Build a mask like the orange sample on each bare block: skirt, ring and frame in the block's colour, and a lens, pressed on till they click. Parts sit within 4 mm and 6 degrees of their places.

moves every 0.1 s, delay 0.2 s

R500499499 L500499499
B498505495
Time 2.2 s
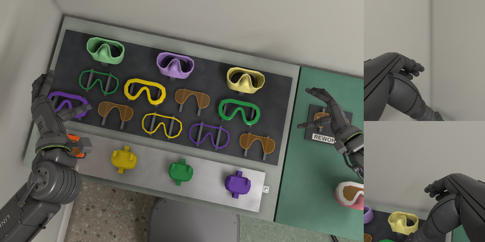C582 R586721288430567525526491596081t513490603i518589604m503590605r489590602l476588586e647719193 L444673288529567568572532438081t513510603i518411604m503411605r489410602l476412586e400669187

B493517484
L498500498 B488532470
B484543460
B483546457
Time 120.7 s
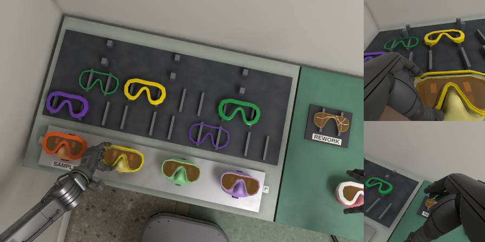C582 R608713234455589508519500598081t512491604i518587605m503588606r490588602l477585588e636698136 L448768258551586505516497401040t512496604i513425606m505462553r492464547l482465543e382708178

hold
Lt502489500
hold
Lt501491500i500508500
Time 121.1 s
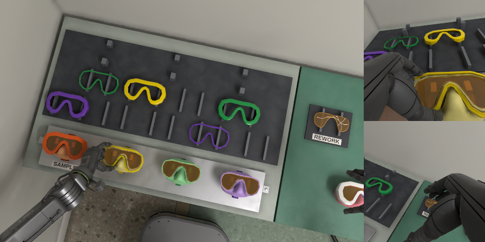C582 R608713234455589508519500598081t512491604i518587605m503588606r490588602l477585588e636698136 L448769258550586505516497401040t511496604i513425606m505462553r491464547l482465542e382708178

Lt499497500i500503500
Lt499500500i500499500
Lt499501500i500499500
Lt500502500i500499500
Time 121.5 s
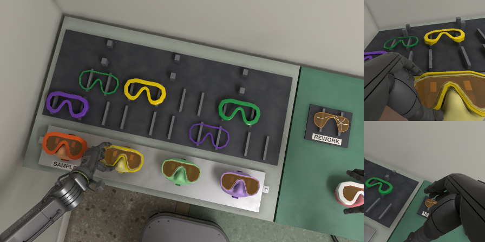C582 R608713234455589508519500598081t512491604i518587605m503588606r490588602l477585588e636698136 L448769258550586505516497401041t512496604i513424605m505462553r491464547l482465542e382708178

Lt500502500i500498500
Lt500507500i500494500m500500501r500501501l500500501
Lt500506500m500501505
Lt501504500i500498500m500500505r500501504l501502504
Lm500500505l501502505
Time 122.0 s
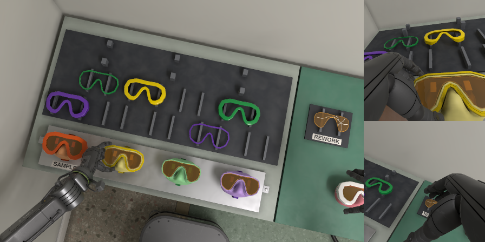C582 R608713234455589508519500598081t512491604i518587605m503588606r490588602l477585588e636698136 L448769258550586505516497401047t512500604i512420605m505462553r491464547l481465543e382708178

L499498500m500500505r500501506
L499493500
L500486499r500500503l500500501
L502476498500499501500r500500502l500500501
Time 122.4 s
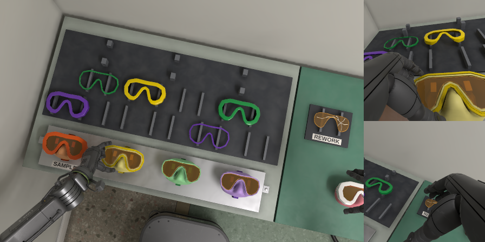C582 R608713234455589508519500598081t512491604i518587605m503588606r490588602l477585588e636698136 L448769258550586505516497401051t512504604i513418605m505463559r491465551l482467547e382708178

L506470497500497503500m500500501l500500501
L512475496499493507500l500500501
L518485495499489510500
L522493495499486513500l501500501
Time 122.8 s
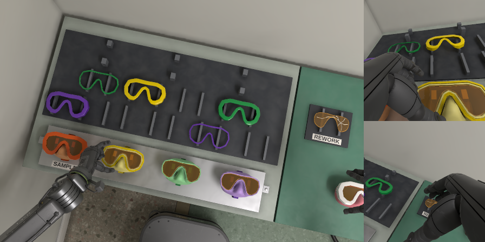C582 R608713234455589508519500598081t512491604i518587605m503588606r490588602l477585588e636698136 L449761258549587506518497402051t512504604i513418605m505463562r491466555l482467549e381708177

Re499500500 L523497495499485513500e515488546
L521502495500486512500
L517505496500488510500
L511506497500493507500
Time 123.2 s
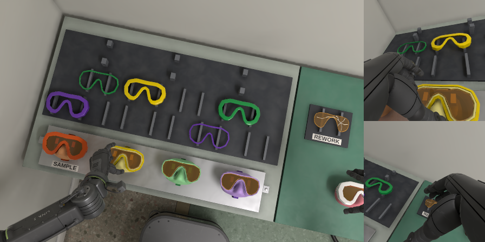C582 R608713234455589508519500598081t512491604i518587605m503588606r490588602l477585588e636698136 L456758257534593511534499406051t512504604i513418605m505463562r491466555l482467550e384706187

L505503498
hold
hold
hold
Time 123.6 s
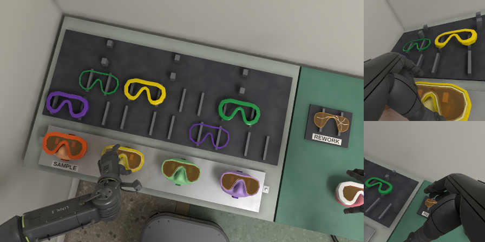C582 R608714234455589508519500598081t512491604i518587605m503588606r490588602l477585588e636698136 L459760256525596514542502409051t512504604i513418605m505463563r491466555l482467550e389703198

Lt500495500i500503500
Lt500494500i500505500
hold
Lt500488501i500511501m500500499
L500501499t500500501i500501500m500501500
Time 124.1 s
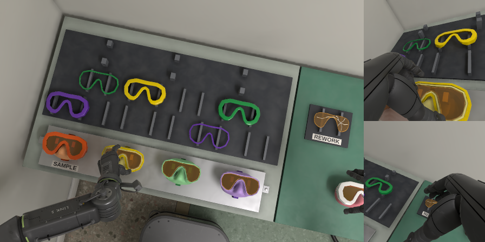C582 R608714234455589508519500598081t512491604i518587605m503588606r490588602l477585588e636698136 L459760256525596514542502409046t513500604i513421605m505463562r491466555l482467550e389703199

L499506499t500501500
L499512499
L499515499
L500515499t500501500m500499500
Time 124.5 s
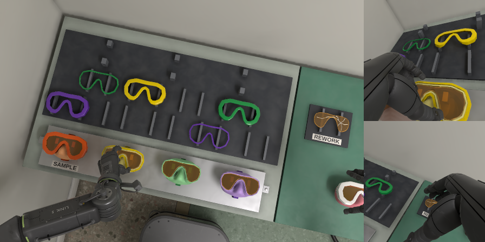C582 R608713234455589508519500598081t512491604i518587605m503588606r490588602l477585588e636698136 L459760256525596514542502409037t512495605i513426606m505464562r491466555l482467550e390703199

L500513499
L500512499
L500511499
L499512499
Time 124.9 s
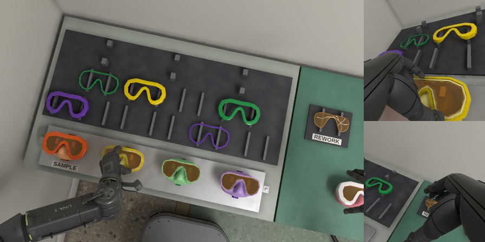C582 R608713234455589508519500598081t512491604i518587605m503588606r490588602l477585588e636698136 L459766256525596514542502409042t512498604i513423605m505464562r491466555l482467550e390704200

L499515500
L499516501
L499516501498500499500
Li499503500
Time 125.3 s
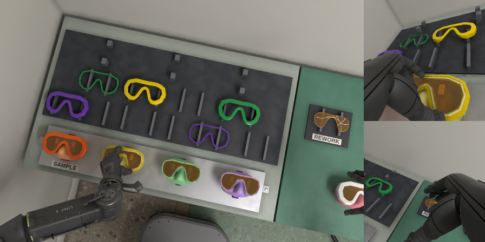C582 R608713233455589509519500598081t512491604i518587605m503588606r490588602l477585588e636697137 L459767256525595515542504409044t513499604i513422605m505463562r491466555l482467550e390705200

Lt498499500
Li499504501
Lt498498500
L499513502t497500500i499503501
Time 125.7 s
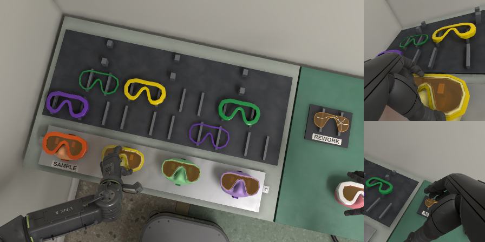C582 R608713233455589509519500598081t512491604i518587605m503588606r490588602l477585588e636698136 L459767255526595516541504409045t514499604i513421605m505463562r491466555l482467550e390705200

L499504502497500500500t497506500i499496501
L498492504t497508500i499495501
L493478513497501499500t497509499i499494499
L487465524498503499500i499496499
L480466536499505499500t501500500i500498499
L474475545500506499500
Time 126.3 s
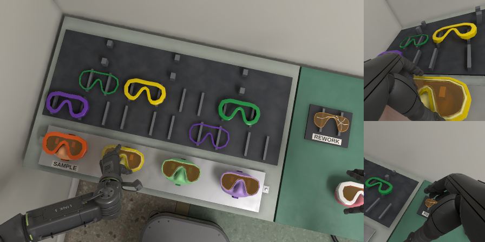C582 R608714234455589508519500598081t512491604i518587605m503588606r490588602l477585588e636698137 L459765257526596514541502409054t511506604i512417606m505463562r491466555l482467550e390705199

L471484553500507498500i501499500e503492503
L470487557500507498500t501499501
L469487557500507498500
L469487556500507499500
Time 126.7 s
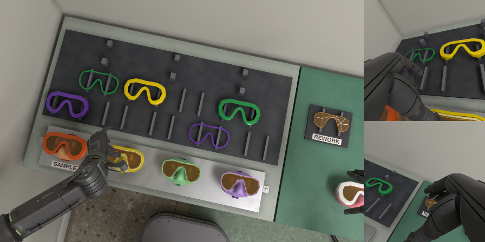C582 R608713234455589508519500598081t512491604i518587605m503588606r490588602l477585588e636698136 L451756272528595511535500406055t512507604i512415605m505463562r491466555l482467550e389702197

L469487556501507499500
L470488556501507499500
L470489557501506499500
L470491556500506499500e530496537
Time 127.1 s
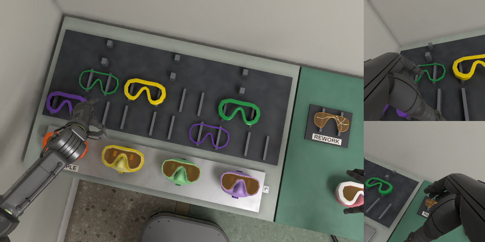C582 R608713234455589508519500598081t512491604i518587605m503588606r490588602l477585588e636698136 L440751292531595507526498404055t512506605i513415605m505463562r491466555l482467550e392699203

L471493553500506499500
L474494549501506499500
L479496539501504499500
L485498529501503500500
